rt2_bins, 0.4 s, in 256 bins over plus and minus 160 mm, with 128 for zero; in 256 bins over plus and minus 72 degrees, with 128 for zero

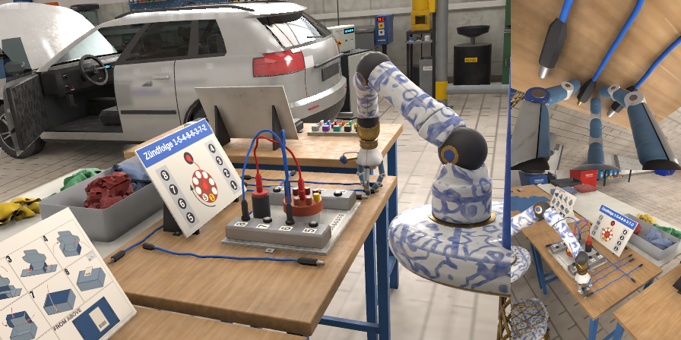R 382 -427 838, 2 -8 -100, 1 -100 8, 26, tips 0 -35 147, 12 7 147, -12 7 146. Base. Camera -21 1356 1496, 40 -86 -30, -91 -40 -9

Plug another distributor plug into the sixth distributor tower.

0 128 128 122 128 128 128 208 128 128 126 128 128 128 128 128 128 128 128 128
